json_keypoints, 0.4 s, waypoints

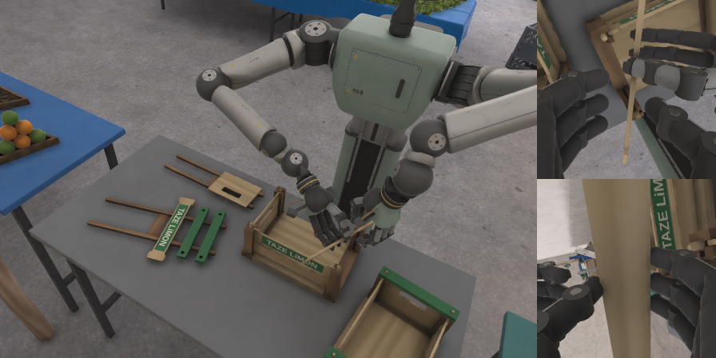R 529 82 1038, 41 82 -40, -18 -36 -92, 35, tips 0 -27 145, 23 25 147, 0 25 146, -23 25 147. L 524 123 1100, -11 -25 -96, -42 -86 28, 30, tips 0 25 144, 23 -23 147, 0 -23 146, -23 -23 147. Base. Camera 1181 179 1827, -65 -32 -69, -49 87 6
{"right": {"points": [480.0, -16.0, 1085.9, 534.0, 92.3, 1063.3, 524.2, 72.7, 1013.0], "thumb": [0.0, -27.4, 144.5], "index": [23.0, 25.3, 146.9], "middle": [0.0, 25.2, 146.5], "ring": [-23.0, 25.0, 146.6]}, "left": {"points": [536.7, 153.8, 1215.7, 513.2, 101.9, 1107.2, 534.3, 144.8, 1093.5], "thumb": [0.0, 24.7, 144.5], "index": [23.0, -22.7, 147.2], "middle": [0.0, -22.6, 146.3], "ring": [-23.0, -22.9, 146.7]}, "base": [0.0, 0.0, 0.000]}

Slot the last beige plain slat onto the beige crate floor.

{"right": {"points": [480.8, -16.6, 1085.5, 533.4, 89.1, 1056.0, 526.3, 74.9, 1019.5], "thumb": [0.0, 0.7, 133.5], "index": [23.0, 8.9, 142.4], "middle": [0.0, 10.0, 142.4], "ring": [-23.0, 8.9, 141.8]}, "left": {"points": [531.8, 141.7, 1195.5, 509.7, 94.8, 1085.1, 528.1, 132.5, 1073.9], "thumb": [0.0, 20.7, 144.5], "index": [23.0, -16.7, 146.2], "middle": [0.0, -18.7, 146.3], "ring": [-23.0, -17.9, 146.7]}, "base": [0.2, -0.1, 0.000]}
